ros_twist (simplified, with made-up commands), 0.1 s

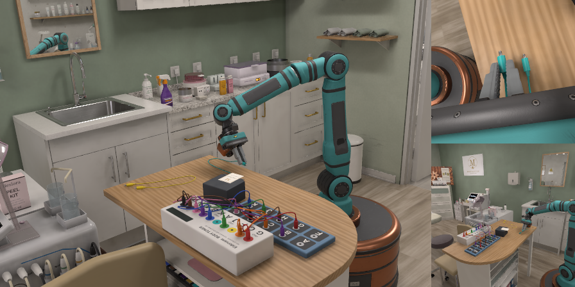R 566 -152 63, 12 58 -80, 98 -21 -1, 12. Base. Camera 1858 1048 740, -65 -69 -32, -71 70 -6

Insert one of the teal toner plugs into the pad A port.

twist: {linear: {x: 0.002, y: 0.022, z: 0.153}, angular: {x: -0.08, y: 0.03, z: 0.09}}
gripper: {position: 0.000}
cmd_vel: {linear: {x: 0.000, y: 0.000}, angular: {z: 0.00}}
